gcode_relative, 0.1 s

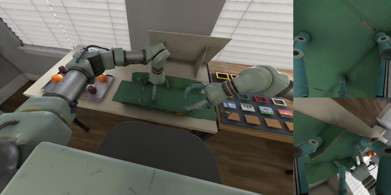R 416 -133 93, 1 62 -79, 2 79 62, 92, tips 0 -55 147, 46 27 147, -46 27 147. L 526 48 14, 0 0 -100, 50 86 0, 142, tips 0 82 147, 72 -41 147, -71 -41 146. Base. Head 12 54. Camera 94 12 524, 58 12 -81, 20 -98 0

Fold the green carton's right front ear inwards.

T1 G91 G1 X-1.7 Y15.9 Z1.4 A0.0 B0.0 C0.0 S100.9
T1 M100 (thumb) 0.0 -3.0 -0.1
T1 M100 (index) 2.7 1.6 -0.3
T1 M100 (middle) -2.6 1.5 -0.1
T2 G91 G1 X0.0 Y0.0 Z0.0 A0.0 B0.0 C0.0 S134.1
